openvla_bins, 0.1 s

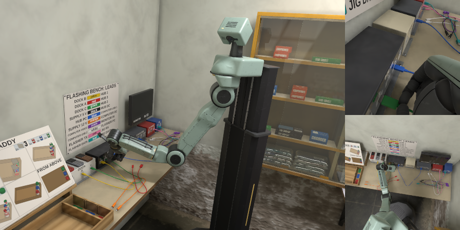R -372 284 1557, -45 83 33, 45 -11 89, 0, tips 21 45 129, 25 63 131, 8 53 78, -13 51 69. Base. Camera 817, 7 -95 -31

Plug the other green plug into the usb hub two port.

126 128 130 128 128 128 0 128 128 128 128 128 128 128 128 128 128 128 128 128 128 128
